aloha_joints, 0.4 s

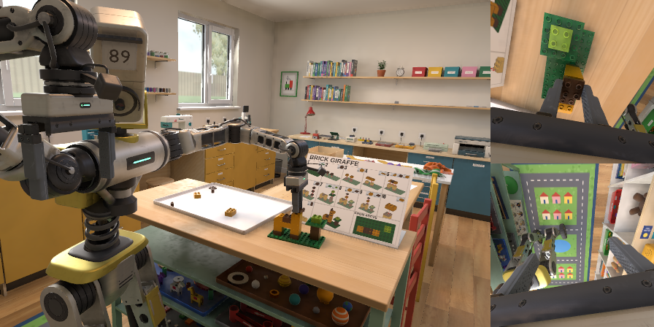R joints 18 134 4 107 139 -99 15, 279 -373 382, 0 0 -100, 0 -100 0, 110. L joints 108 64 -113 90 -84 79 18, 477 381 123, 8 -1 -100, -12 -99 0, 31. Torso joints 452. Base. Camera 657 -727 514, -32 92 -21, 94 33 4
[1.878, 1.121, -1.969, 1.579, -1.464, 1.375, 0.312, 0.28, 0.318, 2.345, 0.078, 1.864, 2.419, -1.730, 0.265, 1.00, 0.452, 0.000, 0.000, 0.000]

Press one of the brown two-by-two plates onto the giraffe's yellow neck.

[1.851, 1.118, -1.974, 1.572, -1.472, 1.346, 0.310, 0.00, 0.311, 2.347, 0.083, 1.861, 2.420, -1.727, 0.266, 1.00, 0.452, 0.000, 0.000, 0.000]
